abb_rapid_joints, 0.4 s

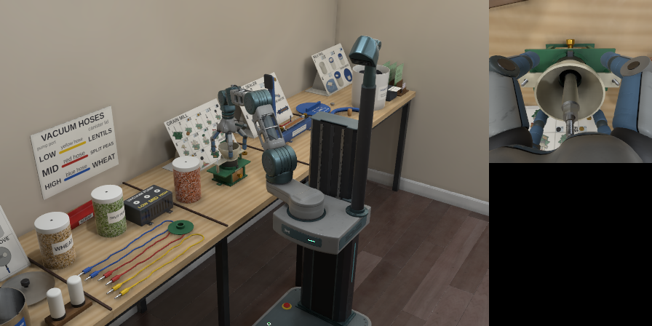R joints 104 10 33 77 0 70 -69, -162 -576 168, 0 0 -100, 71 -71 0, 129, tips 0 -74 157, 73 0 158, 0 74 158, -74 0 158. Torso joints 581. Base. Camera 1679 939 1280, -71 -55 -45, -61 80 -1
MoveAbsJ [104.0,9.7,32.8,77.1,0.3,70.3,-68.7], vmax, fine, tool0;
g_MoveTo 129.0;
Set_thumb [0.0,-74.2,157.3];
Set_index [73.3,0.0,157.7];
Set_middle [0.0,73.8,157.9];
Set_ring [-74.2,0.0,157.7];
Set_torso [580.5];
Set_base [0.0,0.0,0.0];

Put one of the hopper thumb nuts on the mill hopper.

MoveAbsJ [104.0,9.6,32.2,75.6,0.3,72.4,-68.7], vmax, fine, tool0;
g_MoveTo 130.5;
Set_thumb [0.0,-75.2,157.2];
Set_index [75.3,0.0,157.6];
Set_middle [0.0,75.1,157.7];
Set_ring [-74.9,0.0,157.5];
